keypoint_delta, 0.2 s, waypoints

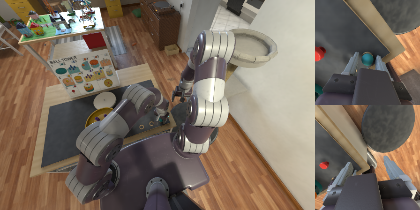R 157 648 419, 0 100 0, 100 0 -7, 94. L 26 762 323, 0 100 -1, 81 0 -58, 51. Base. Camera 1569, 0 86 51, 100 0 0

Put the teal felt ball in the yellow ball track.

R499500500500500498500499501 L500501501481500512520500484 B500500500
